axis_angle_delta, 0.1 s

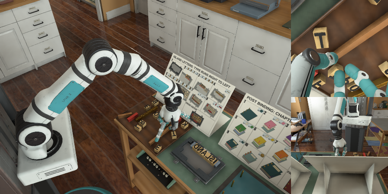R 624 81 75, -6 14 -99, -35 93 15, 18, tips 0 -17 147, 113 -37 129, 10 14 146, -10 14 146, -112 -36 129. Base. Camera 288 -684 1057, 21 70 -68, 94 -33 -5

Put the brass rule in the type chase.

position: -2.2 5.8 -0.1; rotation: -0.90 -0.40 -0.14 2.8; gripper: 1.8; thumb: 0.0 0.1 -0.1; index: 0.0 0.0 0.0; middle: 0.0 0.0 0.0; ring: 0.0 0.0 0.0; little: 0.0 0.0 0.0
base: 0.0 0.0 0.0
